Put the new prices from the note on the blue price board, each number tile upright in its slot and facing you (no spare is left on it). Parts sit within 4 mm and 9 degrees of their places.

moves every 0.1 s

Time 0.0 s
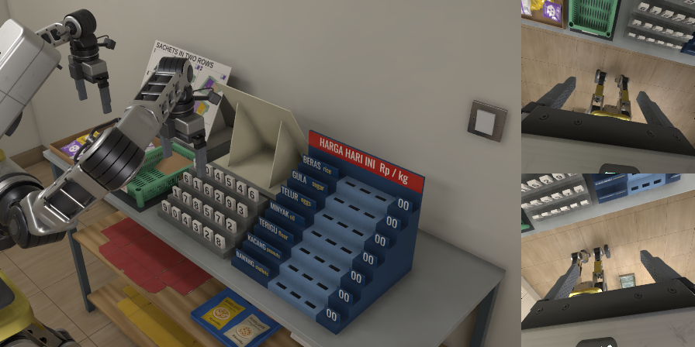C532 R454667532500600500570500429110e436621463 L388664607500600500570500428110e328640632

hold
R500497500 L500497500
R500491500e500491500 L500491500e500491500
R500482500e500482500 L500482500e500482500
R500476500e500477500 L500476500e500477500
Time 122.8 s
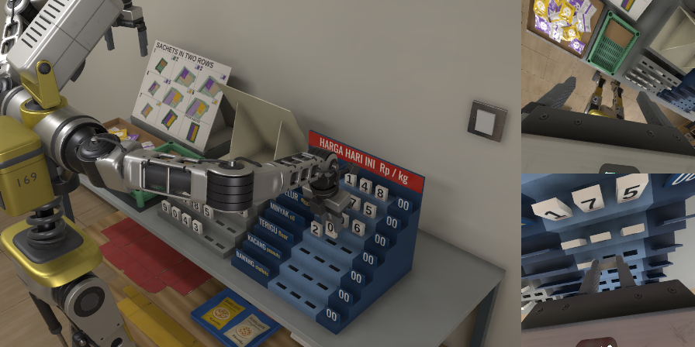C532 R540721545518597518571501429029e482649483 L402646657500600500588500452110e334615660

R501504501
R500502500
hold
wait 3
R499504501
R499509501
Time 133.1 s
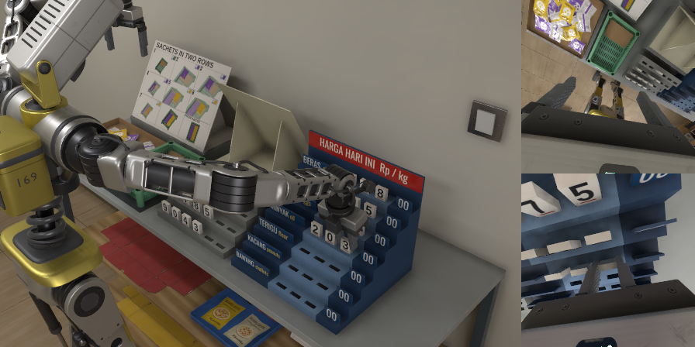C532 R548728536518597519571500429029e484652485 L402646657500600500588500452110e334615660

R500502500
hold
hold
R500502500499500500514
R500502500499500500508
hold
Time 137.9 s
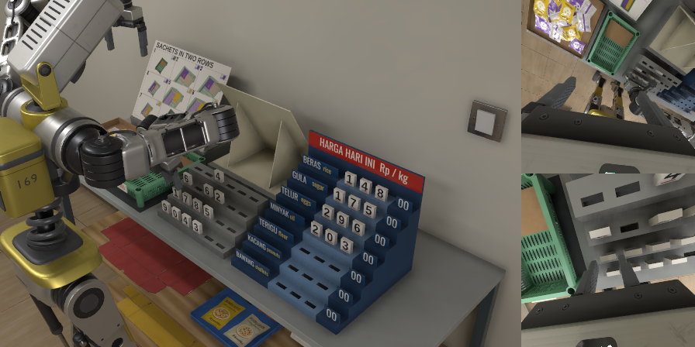C532 R432737620518597519570500429037e472659565 L402646657500600500588500452110e334616660

R503518503
R502514503
R502509502
hold
R500501500
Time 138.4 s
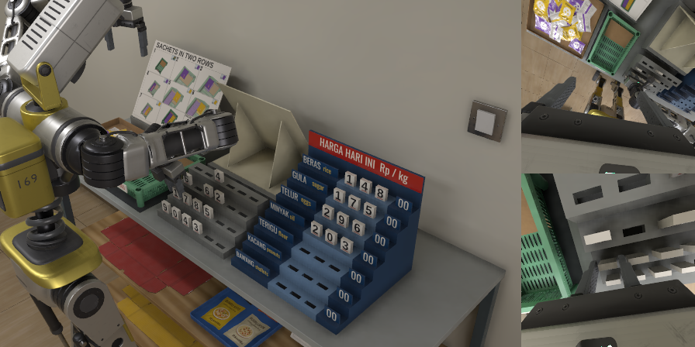C532 R433743621518597519571500430037e471663565 L402646657500600500588500452110e334616660

R500500500500500500485
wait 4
R500500500500500500490
hold
hold
R500495500
R500489500
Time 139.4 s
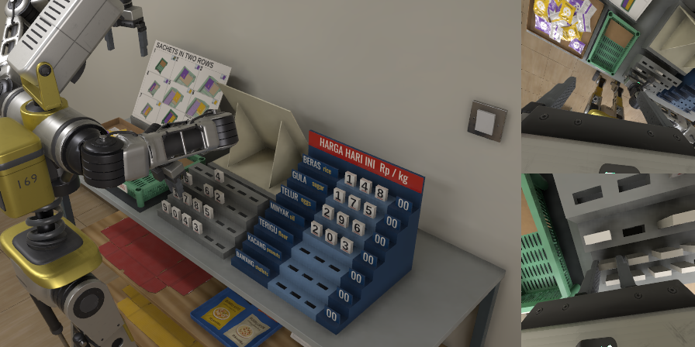C532 R433743621518597519571500430029e472662565 L402646657500600500588500452110e334616660

R498482498
R496477494
R497472488e505481496
R500472483e509479492
R510474477e516480481
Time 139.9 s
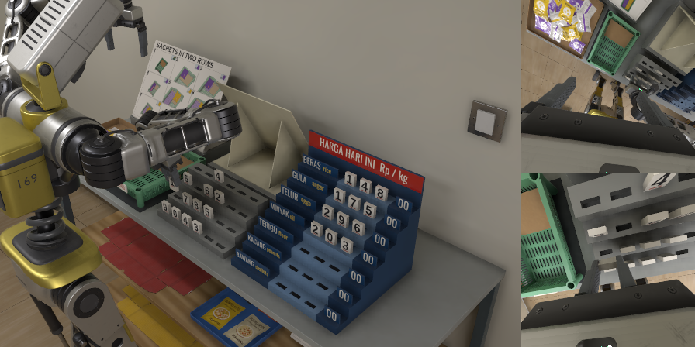C532 R432730617518596519571500430029e474654562 L402646657500600500588500452110e334616660

R521479472
R533487470
R541495468
R544498467
R544498467e519493446
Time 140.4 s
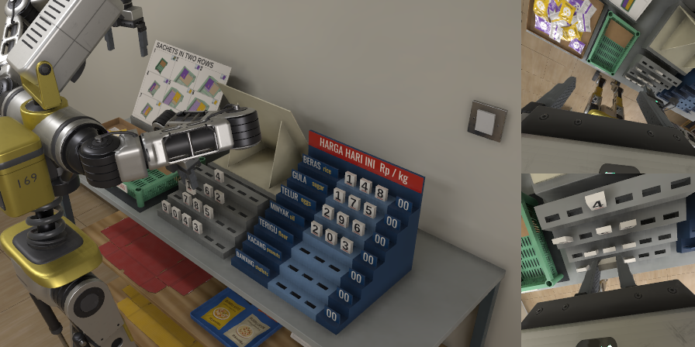C532 R449724600518597519571501430029e487649540 L402646657500600500588500452110e334616660

R544498467e515493443
R544498467e510496442
R545498467e505497442
R545499467
R544499467
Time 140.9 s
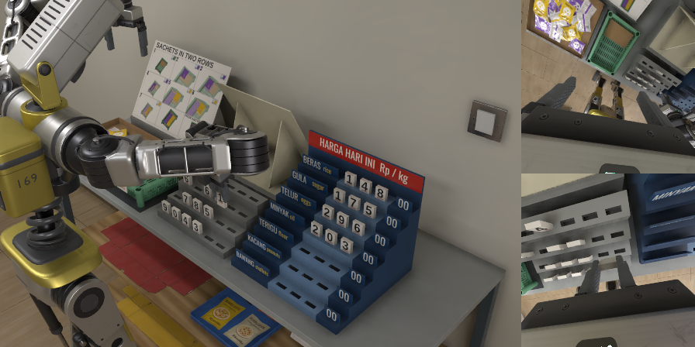C532 R472723581518597519571501430029e490647508 L402646657500600500588500452110e334616660

R544498467
R545498467
R545498467
R545498467
R545498467
